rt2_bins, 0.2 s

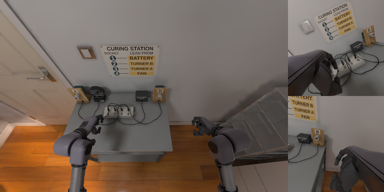R 456 -277 979, 3 41 -91, 96 -27 -9, 11, tips 15 28 108, 23 65 110, 5 43 74, -11 40 66, -27 37 60. L 482 254 959, 24 -22 -95, -97 -1 -24, 11, tips 16 -28 108, 23 -65 110, 5 -43 74, -11 -40 66, -27 -38 59. Base. Head 0 54. Camera 233 0 1603, 58 0 -81, 0 -100 0

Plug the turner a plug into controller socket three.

0 128 128 128 128 128 128 226 128 128 128 128 128 128 128 128 128 128 128 128 128 128 128 118 136 136 107 159 150 225 128 128 128 128 128 128 128 128 128 128 128 128 128 128 128 128 128 128 128 128
